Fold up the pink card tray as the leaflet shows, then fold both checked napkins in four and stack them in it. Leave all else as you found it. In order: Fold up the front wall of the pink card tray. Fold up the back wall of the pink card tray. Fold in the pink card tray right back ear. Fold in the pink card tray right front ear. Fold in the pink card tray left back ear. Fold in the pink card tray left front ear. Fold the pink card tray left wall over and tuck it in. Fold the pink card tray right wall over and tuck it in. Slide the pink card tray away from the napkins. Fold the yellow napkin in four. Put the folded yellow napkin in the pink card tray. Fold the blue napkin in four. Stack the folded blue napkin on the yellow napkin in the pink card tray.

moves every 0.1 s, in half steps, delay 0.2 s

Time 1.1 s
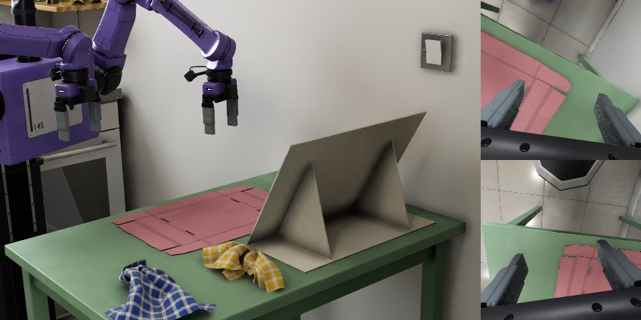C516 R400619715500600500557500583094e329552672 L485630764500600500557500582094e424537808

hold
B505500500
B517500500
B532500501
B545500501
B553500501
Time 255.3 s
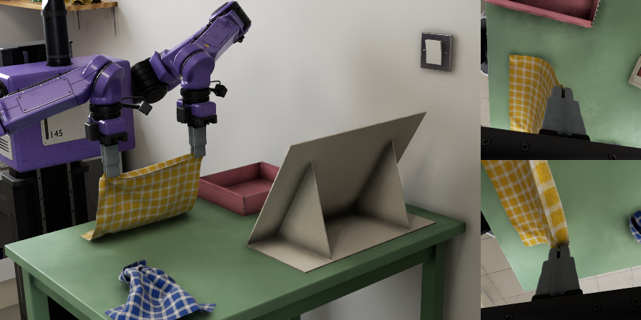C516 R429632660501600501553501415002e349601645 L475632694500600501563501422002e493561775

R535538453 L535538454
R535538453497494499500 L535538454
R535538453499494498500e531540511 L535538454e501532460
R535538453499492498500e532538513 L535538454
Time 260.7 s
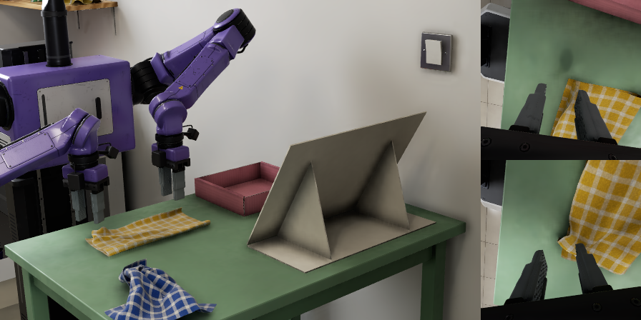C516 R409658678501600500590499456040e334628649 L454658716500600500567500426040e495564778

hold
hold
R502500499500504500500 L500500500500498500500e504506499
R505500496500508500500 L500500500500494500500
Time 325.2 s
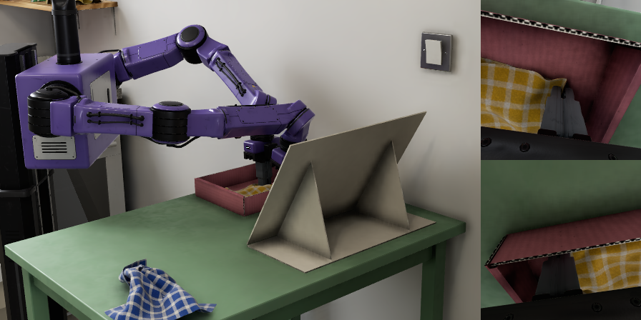C516 R526669739487598517420500440002e458608694 L513670756503600495580501560004e467580821

hold
R502504499 L500506500
R500498500 L500500500
R499492498 L499494498
R497480497 L497482497
R494468496 L494468496
R489458493 L489458493
R488454489 L487452492
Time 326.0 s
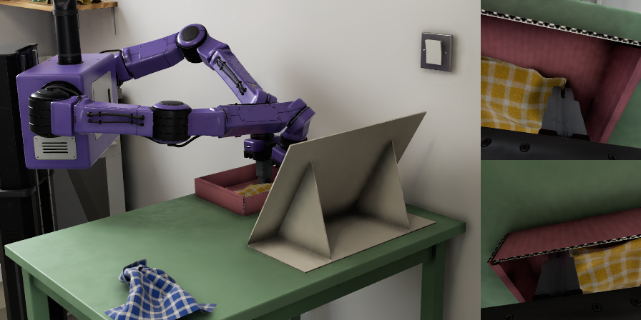C516 R525666738487598517420500440002e457606692 L512667756503600495580501560003e466579821

R485450488 L485450488
R483450487 L483450487
R486460490 L486462490
R489476493 L492474494
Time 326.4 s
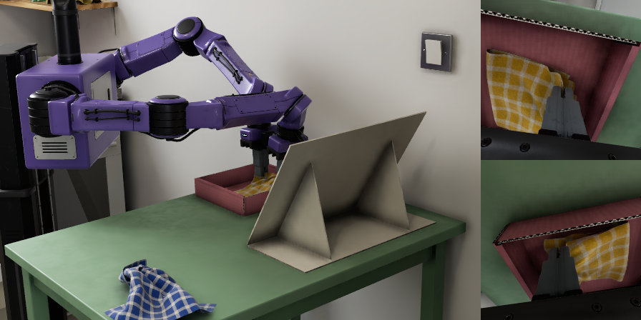C516 R523658737487598518420500440002e456601687 L510658754503600495580501560003e464573821

R495490497 L495490497
hold
L500500500
hold
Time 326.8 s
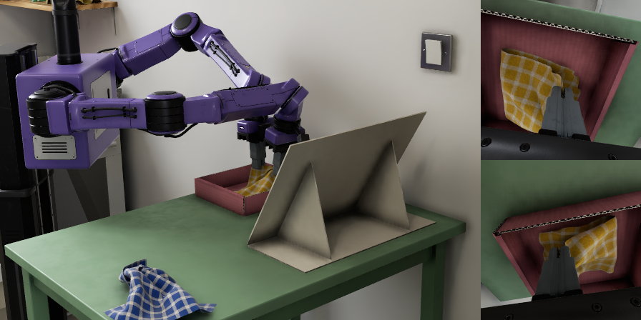C516 R522655736486598518420500440002e456599685 L509655753503600495580501560003e463571821

R500498500
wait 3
R497498499 L497498499
R494492496 L494492496
R486482490 L486482490
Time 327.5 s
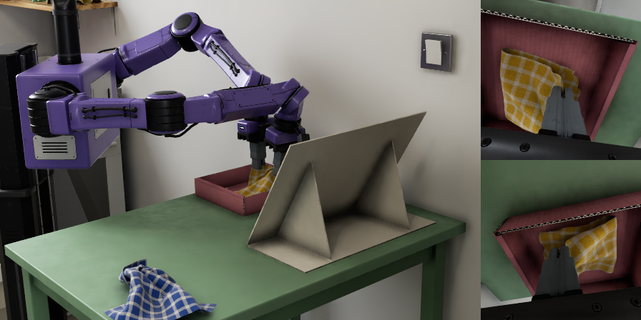C516 R522655736486598518420500440002e456599685 L509655753503600495580501560003e463571821

R480472485e489492468 L480472484e495486497
R473466482 L472466480e492484496
R470466478 L470466478
R469468477 L470468478
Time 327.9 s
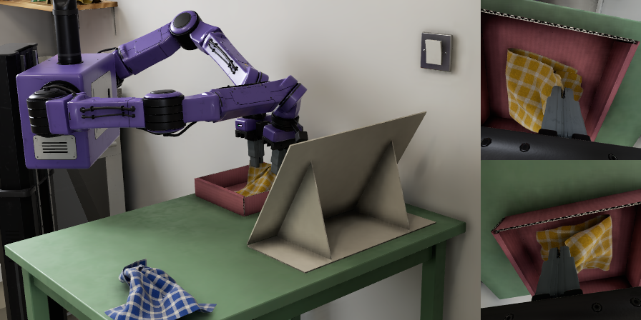C516 R519651734487598518420500440002e454598680 L506652751503600495580501560003e462569821

R470472478 L470472478
R477480482 L477480482
R485488488 L485488488
R492494496
